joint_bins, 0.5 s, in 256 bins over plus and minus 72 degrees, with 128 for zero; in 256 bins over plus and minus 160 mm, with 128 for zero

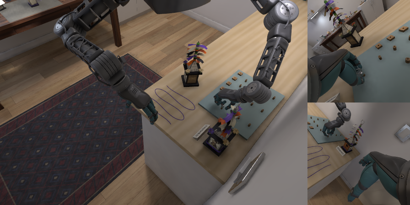R joints -24 56 23 122 76 -68 -26, 412 -385 1016, 1 0 -100, 78 63 0, 96, tips 15 -12 123, 21 106 124, 4 106 125, -13 107 122. L joints 68 15 -103 64 113 -80 -120, 437 45 845, 0 -1 -100, 96 29 0, 28, tips 15 -25 125, 24 -68 125, 6 -69 125, -10 -40 66. Torso joints 452. Base. Camera 815 -533 1612, -55 28 -79, 43 90 1

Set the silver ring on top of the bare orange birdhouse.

128 128 128 128 128 128 128 255 128 128 128 128 128 128 128 128 128 128 128 128 127 128 128 127 128 128 127 70 128 126 128 128 130 128 128 130 128 128 128 128 128 128 128 128
